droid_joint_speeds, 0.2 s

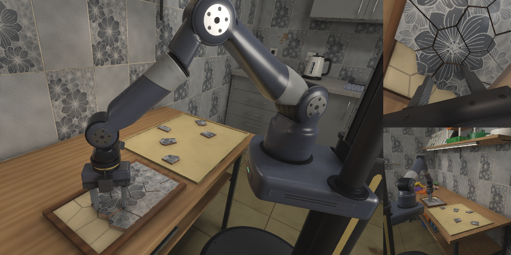R joints -28 65 67 0 48 94, 544 254 33, 0 -1 -100, -91 -41 0, 61. Torso joints 525. Base. Camera 277 659 479, 14 -90 -41, -98 -19 8

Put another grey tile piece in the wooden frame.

[0.00, 0.01, -0.02, 0.00, 0.01, 0.00, 0.36, 0.000, 0.000, 0.000, 0.00]
